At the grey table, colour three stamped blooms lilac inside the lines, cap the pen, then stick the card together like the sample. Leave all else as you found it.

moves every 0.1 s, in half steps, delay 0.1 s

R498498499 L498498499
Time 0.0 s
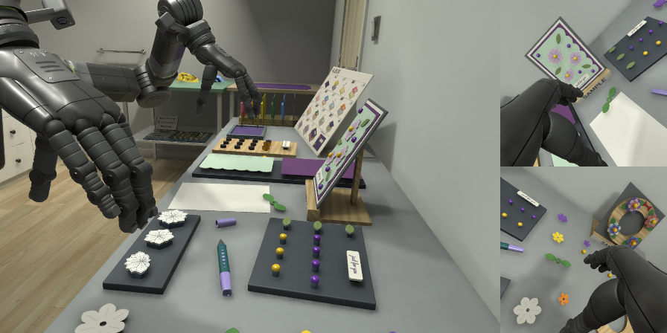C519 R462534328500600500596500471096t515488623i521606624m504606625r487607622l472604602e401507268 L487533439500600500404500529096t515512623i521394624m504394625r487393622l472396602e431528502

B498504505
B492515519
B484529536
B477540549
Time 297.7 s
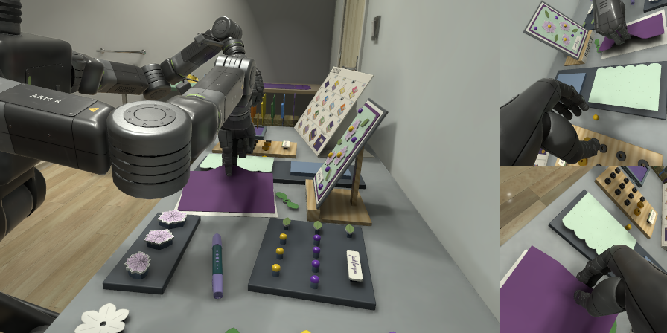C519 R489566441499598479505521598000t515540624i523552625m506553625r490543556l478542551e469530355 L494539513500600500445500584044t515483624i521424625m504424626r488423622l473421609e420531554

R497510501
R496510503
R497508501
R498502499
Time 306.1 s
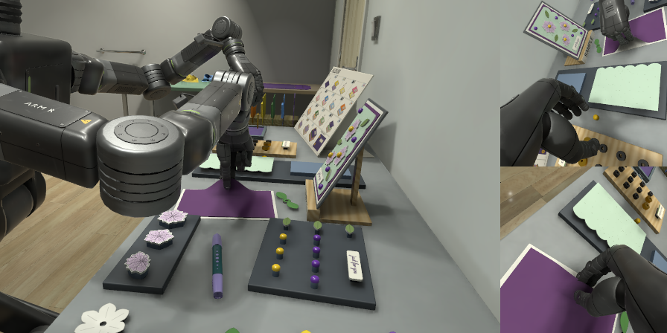C519 R489573437499598480503520598000t515540624i524552625m506553625r490543556l478542551e467534350 L494539513500600500445500584044t515483624i521424625m504424626r488423622l473421609e421531554

R498498499514500498500i500501500m500501500
R498498499507500499500
R498498499507500499500t500500499m500501500
R499496497512500499500t500501500
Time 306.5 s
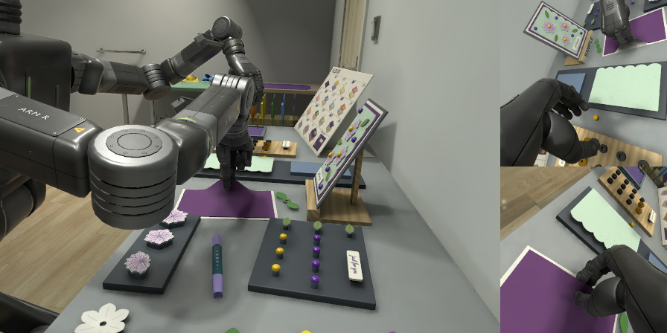C519 R489573438500599487504513599002t514538624i524555626m506555625r490543556l478542551e466536347 L494539513500600500445500584044t515483624i521424625m504424626r488423622l473421609e421531554

R499496493521500499500t500495500i500506500m500506500r500499501l500500501
R498498490527500500500t500496500i500505499m500504499r500498502l501498502
R497502489525500499500t501489500i500512499m500508499r500497503l501497503
R498506490522500498500t501493500i500506499m500502500r500499506l501498505
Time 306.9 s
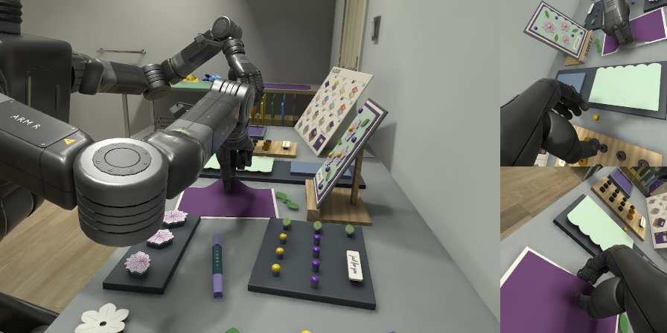C519 R489573437500600502504498600010t514534624i524560625m506559625r490542557l478540552e462541341 L494539513500600500445500584044t515483624i521424625m504424626r488423622l473421609e421531554

R498506490521500499500t501491501i499510500m500507501r500499505
R498504490522500500500t500493501i499507500
R497504492521500499500t500488500i499512499m500510500r500500502l500500502
R498502495514500498500t500493500i500501500m500504500r500500502
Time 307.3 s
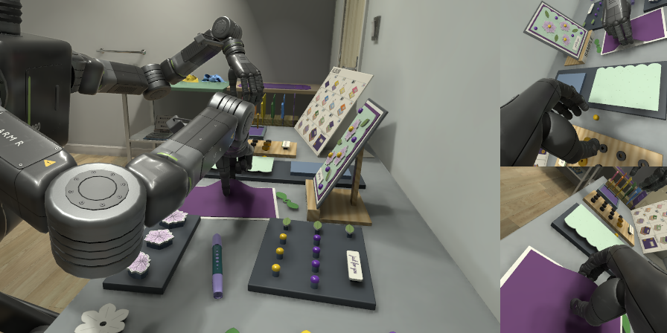C519 R489574436500599517504483599029t515524625i523571625m506566626r490540562l479539556e457547335 L494539513500600500445500584044t515483624i521424625m504424626r488423622l473421609e420531554

R497500501t500489500i501503501m500509500r500500502l500500502
R498500504t500491499m500507499r500500502
R499502506497500501500t500487499i500505500m500511499r500500502l500500502
R499502506496500500500t501489499i500504500m500506500
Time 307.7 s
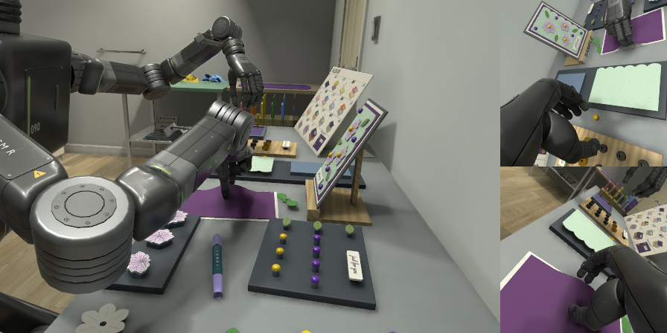C519 R488574437501598521504479598045t515516624i524575625m506576625r490540565l478539558e457547335 L494539513500600500445500584044t515483624i521424625m504424626r488423622l473421609e420531554

Rt501490500m500502501
R498500499496500500500
R498498499483500502500t500496501m500498500
R498494499472500501500t500498501
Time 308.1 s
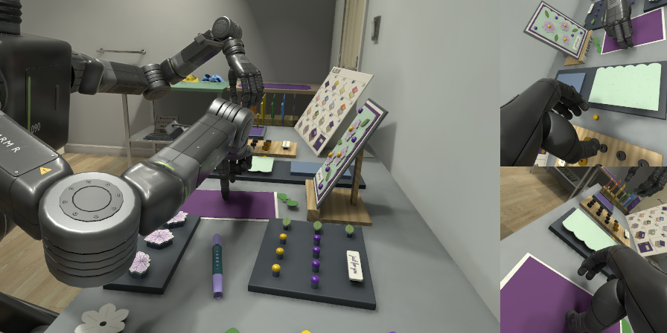C519 R489574438501599517504483598056t516508623i524578625m506580626r490540566l478539560e459546337 L494539513500600500445500584044t515483624i521424625m504424626r488423622l473421609e421531554

R498490490472500501500t500502501
R499494477479500501500t500507501
R497502471t500508500
R496508473
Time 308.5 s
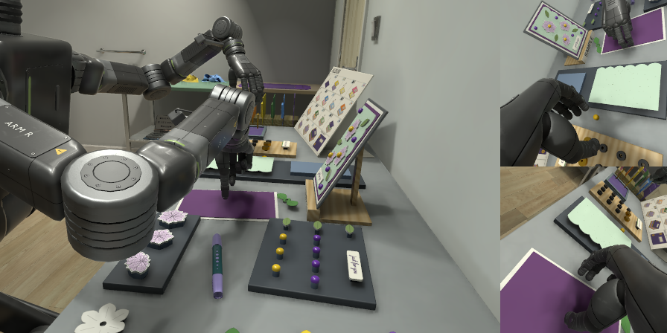C519 R489574435500600500504500600054t516510625i524578625m506579625r490540566l478539560e461541339 L494539513500600500445500584044t515483624i521424625m504424626r488423622l473421609e421531554

R496512482
R499510493
R499508497
hold
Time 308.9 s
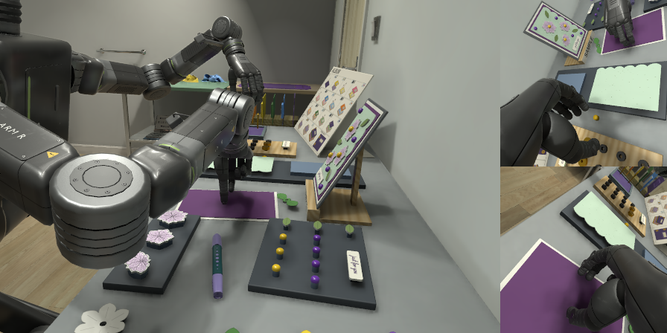C519 R488576432500600500504500600049t516514624i524578625m506578625r490540566l478539560e460542338 L494539513500600500445500584044t515483624i521424625m504424626r488423622l473421609e420531554

Rt499501500
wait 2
Ri500501500
Lt500502501i500497501m500498500
Lt500509502i501489502m500492501r500509498l500504500
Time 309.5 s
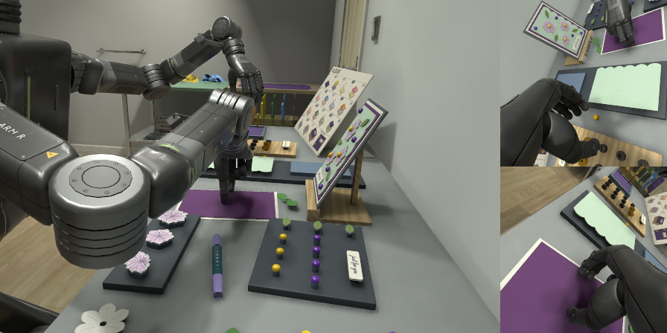C519 R488576432500600500504500600049t515515624i524579625m506579625r490540566l478539560e460542338 L494539513500600500445500584047t515484625i521422626m504423626r488423622l473421609e421531554

Rm500501500 Lt500520501i502478501m501482501r501527482l503523494
Rm500501501 Lt500524499i502477499m502475500r502535462l506537476
Lt500520497m502477499r502527451l505535456
Li501491497r502511463l503518459
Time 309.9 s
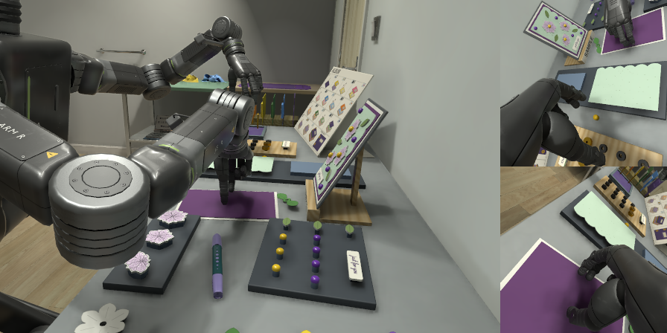C519 R488576432500600500504500600049t515515624i524579625m506579625r490540566l478539560e460542338 L494539513500600500445500584093t515507624i523399626m506399626r489459586l478458586e421531554

R498504499t498501501 Ll501503474
Ll500499491
Lr500500498l500499497
Lt500498501i500501500m500503500r500499499
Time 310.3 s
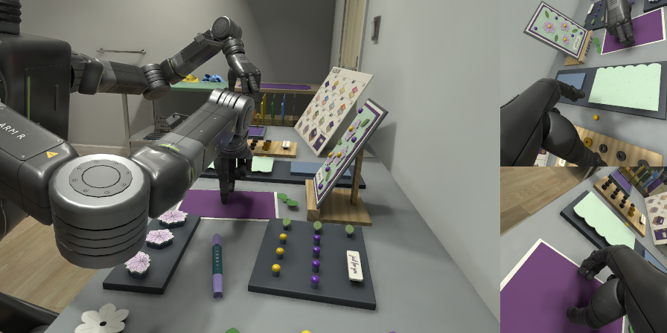C519 R488576432500600500504500600049t515515625i524579625m506579625r490540566l478539560e460542338 L494539513500600500445500584096t515512623i523398625m506393626r490460567l478461560e421531554

R499502497 L499500493500504500500t500492501i500506500m500509499
R499498497t499500499 L499502488500508500500t500488502i501509500m500512500
R499486497e503488499 L500508478498512499500t500487501m500511500
R499474497 L502512470496518498500i500508499m500512500
R497458492500504500500t501499500 L502516461496526498500i500510500m500512500
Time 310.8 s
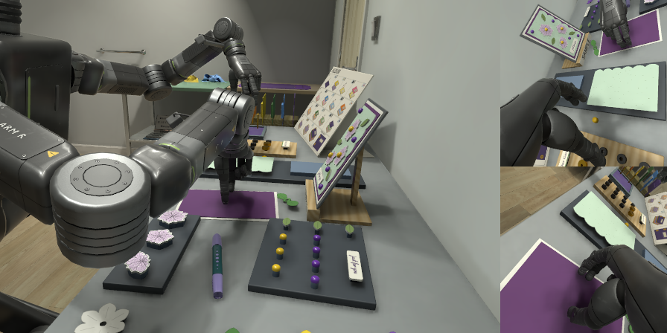C519 R488574432500600500504500600049t514515624i524579625m506579626r490540566l478539560e461540338 L494541510500600499451501587077t515499626i524408626m506406626r490460566l478461560e422532552

R498450483500510500500m500500499 L503520454496532498500t500497498i500511500m500512500
R500446466501518498500 L504522448496534498500t500492499i500511500m500511500
R500448448500528500500 L505524446495536497500t500490500i500504500m500505500
R499456428500540500500 L505522446495536497500t500489500i500505500m500505500
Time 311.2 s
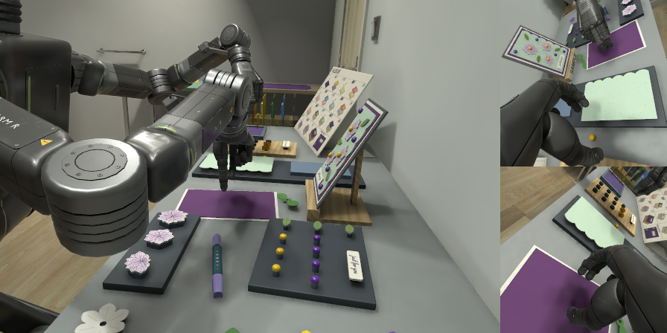C519 R488565427500600500512500599050t515514624i524579625m506579625r490540566l478539560e459535332 L495546501501600496471504596057t515492624i524421626m506421625r490460566l478461560e429536547

R500462412500548500500 L505524446494536499500t500497500r500500499l500500499
R500466403500554500500 L504524448496534500500m500502500
R500468401500556500500 L505522451496532500500t500497500
R500468401500556500500e439470430 L506518458496528500500i500502499m500502499
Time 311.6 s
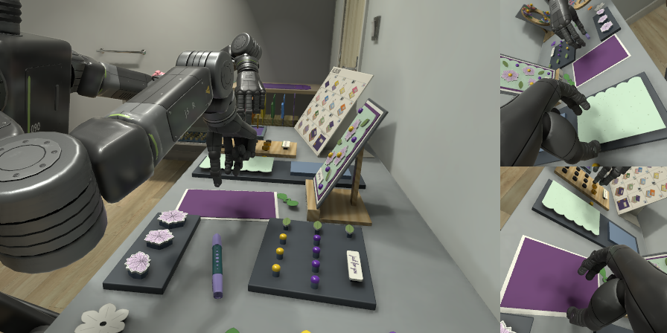C519 R489557410500600500546500589050t515514624i524579625m506579625r490540566l478539560e449531317 L497551490500600492496508600048t515487624i524424626m506424625r491460566l478461559e436539540

R501470399500556500500e436468436 L505514464496524500500t500498500i500500499m500500499r500500501l501500500
R502468400500558500500 L501510476498518499500t500499500i500499500m500499500
R501468402500556500500 L499506484498510499500m500499501
R500468403499556502500 L499502493500504500500
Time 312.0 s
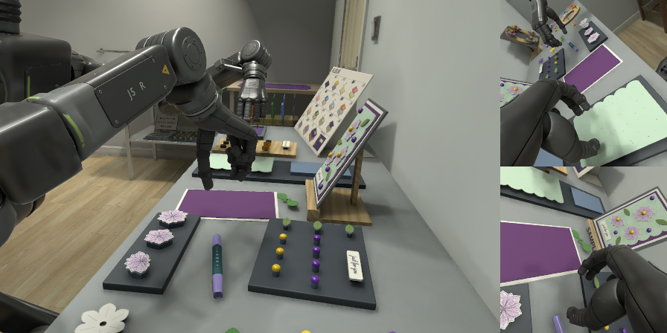C519 R490551389500600500577499564050t515514624i524579625m506579625r490540566l478539560e436525304 L498554484499599490511510599045t515483624i524424625m506424625r491460566l479461559e440540536

R499470407499554502500
R501474420500546500500
R500478435500538500500
R499484454498526499500
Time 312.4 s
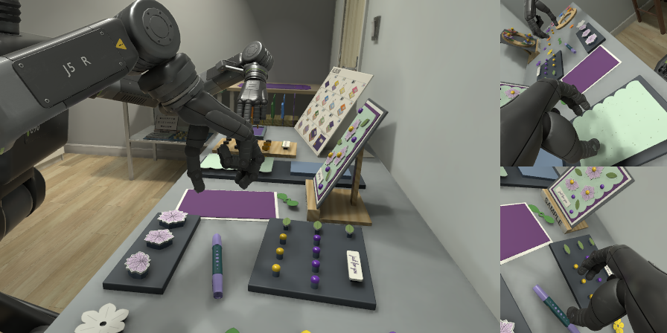C519 R490546371500600501594500533050t515514624i524579625m506579625r490540566l478539560e426521298 L498554483499599490512510599045t515483624i524423626m506424626r491460566l479461559e440540535

R499490472497516501500
R499494488499508502500
hold
hold
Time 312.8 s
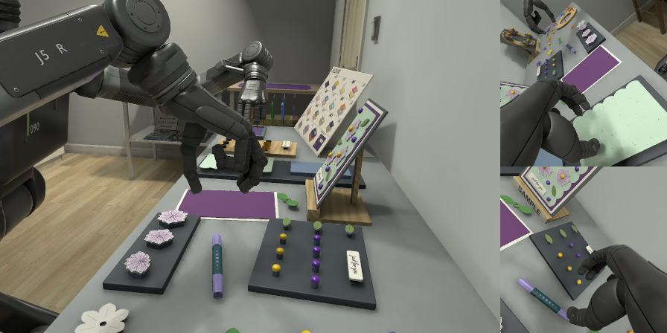C519 R490544366499600501597500523050t515514624i524579625m506579625r490540566l478539560e424521298 L498554483498599490512510599045t515483624i524423626m506424626r491460566l479461559e440540535

R497498501
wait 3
L498498504
R498498504
hold
hold
